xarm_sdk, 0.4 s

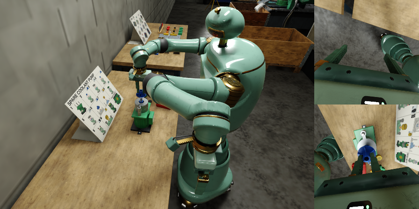R 465 54 263, 0 -1 -100, 100 -5 0, 22. L 205 580 360, 0 0 -100, 0 -100 0, 110. Base. Camera 299 899 853, 7 -78 -63, -99 -10 2
right.set_servo_cartesian([465.2, 53.6, 263.2, -180.0, 0.5, 86.9])
right.set_gripper_position(167)
left.set_servo_cartesian([205.0, 580.4, 359.7, 179.9, 0.1, 0.0])
left.set_gripper_position(850)
base.move(0.0, 0.0, 0.0)

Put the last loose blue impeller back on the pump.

right.set_servo_cartesian([466.5, 55.2, 262.5, -180.1, 0.2, 86.9])
right.set_gripper_position(0)
left.set_servo_cartesian([205.1, 580.0, 359.9, 179.9, 0.1, 0.0])
base.move(0.0, 0.2, 0.0)
